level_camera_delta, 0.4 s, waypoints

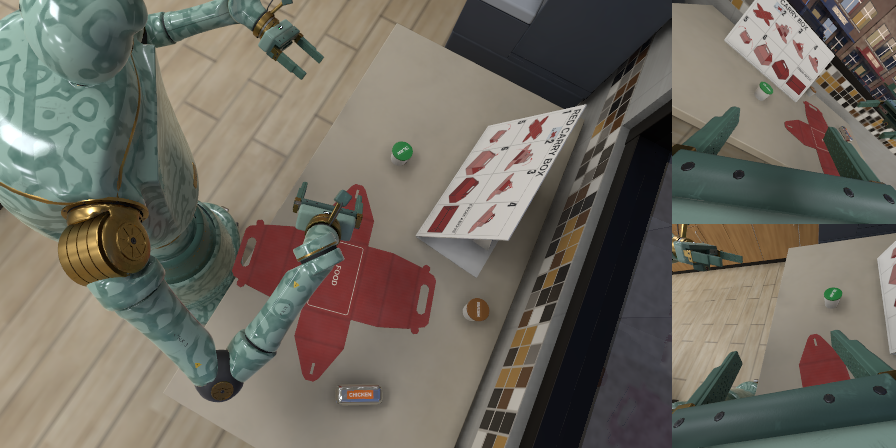R 96 946 388, 17 58 80, 98 1 -21, 110. L 45 991 751, 80 25 -55, -40 -46 -79, 104. Base. Camera 1180, 11 94 32, 99 -11 0

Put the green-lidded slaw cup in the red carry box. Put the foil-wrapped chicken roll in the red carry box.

R584452489488540504496 L594430388533535511500 B500500500
